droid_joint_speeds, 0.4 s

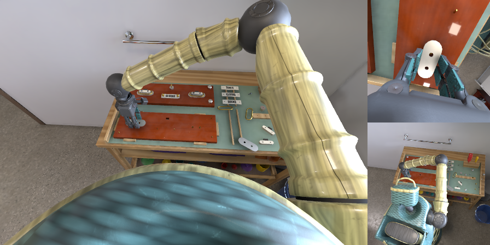R joints 103 -12 66 96 100 62 3, 504 349 63, 1 0 -100, -98 -18 -1, 40. Torso joints 663. Base. Camera 120 16 700, 55 13 -82, 22 -97 0

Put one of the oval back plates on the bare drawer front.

[-0.02, -0.02, -0.03, -0.03, -0.01, 0.00, 0.02, 0.74, 0.000, 0.000, 0.000, 0.000]
